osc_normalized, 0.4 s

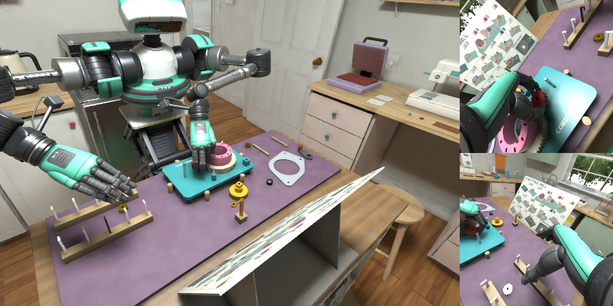R 524 -329 177, -1 46 -89, 88 42 21, 96, tips 15 -12 123, 21 104 125, 4 106 126, -13 106 122, -27 101 104. L 466 -70 86, 1 -1 -100, -91 42 -1, 30, tips 15 -25 124, 24 -70 125, 6 -70 125, -10 -43 56, -22 -41 51. Base. Camera 1005 -380 558, -64 52 -57, 61 79 4

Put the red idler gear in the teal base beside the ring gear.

[0.000, 0.000, 0.000, 0.000, 0.000, 0.000, -1.00, 0.000, 0.000, 0.000, 0.000, 0.000, 0.000, 0.000, 0.000, 0.000, 0.000, 0.000, 0.000, 0.000, 0.000, 0.000, 0.003, -0.005, -0.044, 0.000, 0.000, 0.000, 0.68, 0.000, 0.000, 0.000, 0.000, 0.000, 0.000, 0.000, 0.000, 0.000, 0.000, 0.000, 0.000, 0.000, 0.000, 0.000, 0.000, 0.000, 0.000]
